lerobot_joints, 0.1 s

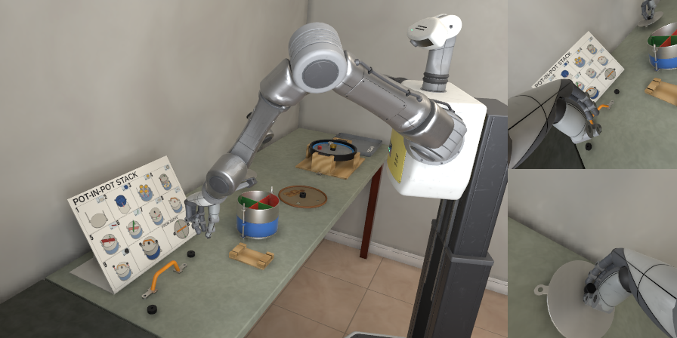R joints 75 67 -116 67 -116 27 -99, 675 -542 60, 0 -1 -100, 84 -54 1, 15, tips 16 34 134, 25 65 135, 6 65 135, -11 45 61. L joints 118 54 -147 109 150 4 -28, 645 258 221, 0 0 -100, -77 64 0, 16, tips 16 -34 134, 25 -66 135, 7 -67 135, -11 -43 71. Torso joints 790. Base. Camera 404 1230 822, 11 -92 -39, -99 -13 4
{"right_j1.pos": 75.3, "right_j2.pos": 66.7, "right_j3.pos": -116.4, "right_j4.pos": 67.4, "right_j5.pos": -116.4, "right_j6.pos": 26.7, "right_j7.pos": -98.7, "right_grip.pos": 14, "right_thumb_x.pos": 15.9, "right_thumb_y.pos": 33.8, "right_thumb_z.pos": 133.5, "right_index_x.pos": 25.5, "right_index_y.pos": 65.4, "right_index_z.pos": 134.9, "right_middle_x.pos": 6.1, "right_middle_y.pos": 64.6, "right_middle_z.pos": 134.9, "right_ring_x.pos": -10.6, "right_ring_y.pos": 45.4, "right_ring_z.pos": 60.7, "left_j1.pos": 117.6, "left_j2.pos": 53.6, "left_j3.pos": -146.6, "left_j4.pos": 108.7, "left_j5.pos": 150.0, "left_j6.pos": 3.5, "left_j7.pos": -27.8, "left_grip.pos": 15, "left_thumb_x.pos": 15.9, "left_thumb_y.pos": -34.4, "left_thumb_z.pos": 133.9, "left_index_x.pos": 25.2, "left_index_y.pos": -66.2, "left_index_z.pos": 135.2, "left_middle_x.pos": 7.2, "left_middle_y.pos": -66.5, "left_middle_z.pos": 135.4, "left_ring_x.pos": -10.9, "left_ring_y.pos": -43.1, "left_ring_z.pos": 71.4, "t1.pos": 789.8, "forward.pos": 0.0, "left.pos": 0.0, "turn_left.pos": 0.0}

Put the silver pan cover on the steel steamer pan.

{"right_j1.pos": 81.8, "right_j2.pos": 69.8, "right_j3.pos": -117.4, "right_j4.pos": 77.8, "right_j5.pos": -120.0, "right_j6.pos": 34.6, "right_j7.pos": -92.0, "right_grip.pos": 0, "right_thumb_x.pos": 16.8, "right_thumb_y.pos": 51.8, "right_thumb_z.pos": 127.6, "right_index_x.pos": 23.9, "right_index_y.pos": 56.3, "right_index_z.pos": 131.9, "right_middle_x.pos": 5.9, "right_middle_y.pos": 55.8, "right_middle_z.pos": 131.1, "right_ring_x.pos": -11.0, "right_ring_y.pos": 46.4, "right_ring_z.pos": 60.2, "left_j1.pos": 117.6, "left_j2.pos": 53.7, "left_j3.pos": -146.6, "left_j4.pos": 108.7, "left_j5.pos": 150.0, "left_j6.pos": 3.5, "left_j7.pos": -27.8, "left_grip.pos": 15, "left_thumb_x.pos": 15.4, "left_thumb_y.pos": -34.6, "left_thumb_z.pos": 133.8, "left_index_x.pos": 25.2, "left_index_y.pos": -66.2, "left_index_z.pos": 135.2, "left_middle_x.pos": 7.2, "left_middle_y.pos": -66.5, "left_middle_z.pos": 135.5, "left_ring_x.pos": -10.9, "left_ring_y.pos": -43.1, "left_ring_z.pos": 71.5, "t1.pos": 789.5, "forward.pos": 0.1, "left.pos": 0.0, "turn_left.pos": 0.0}
